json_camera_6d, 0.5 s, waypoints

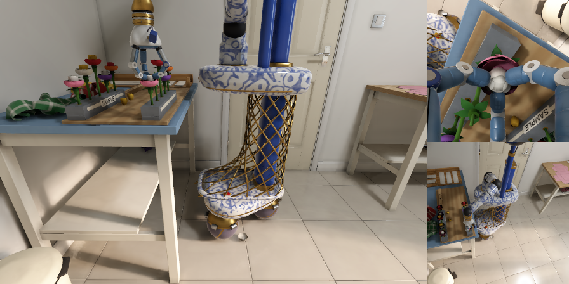R -203 -199 659, -1 92 38, -100 -1 -1, 20, tips 0 -18 132, 16 8 132, -15 9 132. Base. Camera 1015, 1 -92 -39
{"arm": {"position": [-0.203, -0.199, 0.659], "rotation": [0.000, 0.383, -0.924, -1.000, -0.012, -0.005], "gripper": 0.020, "thumb": [0.000, -0.018, 0.132], "index": [0.016, 0.008, 0.132], "middle": [-0.015, 0.009, 0.132]}, "base": [0.000, 0.000, 0.000]}

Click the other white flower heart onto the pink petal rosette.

{"arm": {"position": [-0.203, -0.195, 0.661], "rotation": [0.000, 0.383, -0.924, -1.000, -0.012, -0.005], "gripper": 0.005, "thumb": [0.000, -0.005, 0.122], "index": [-0.004, -0.003, 0.116], "middle": [0.003, -0.002, 0.117]}, "base": [0.000, 0.000, -0.001]}
